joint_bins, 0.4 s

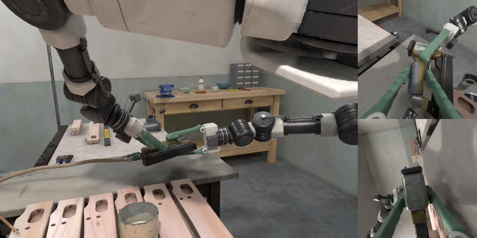R joints 73 -1 -56 62 -25 9 -57, 662 240 79, 29 95 -10, -7 -8 -99, 40. L joints -43 132 34 86 2 37 -101, 659 294 81, 19 -73 -65, -95 -30 5, 42. Torso joints 422. Camera -82 570 350, 88 -42 -22, -44 -90 -3

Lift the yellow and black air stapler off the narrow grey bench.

128 128 128 128 128 128 128 64 129 127 128 130 128 126 128 105 128
